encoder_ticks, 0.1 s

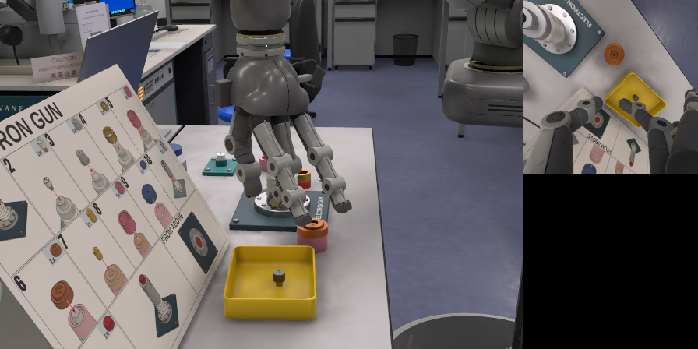R joints -50 59 37 52 -60 93 -92, 363 661 112, 0 0 -100, -80 60 0, 27, tips 0 -26 176, 30 121 160, 0 24 178, -30 120 161. Torso joints 738. Camera 108 1430 427, 30 -89 -34, -95 -31 -2
1482,2716,2474,2634,1365,3106,1004,27,0,-26,176,30,121,160,0,24,178,-30,120,161,738

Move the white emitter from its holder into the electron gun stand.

1563,2654,2489,2746,1393,3065,1004,27,0,-26,176,30,124,158,0,25,178,-30,123,158,738
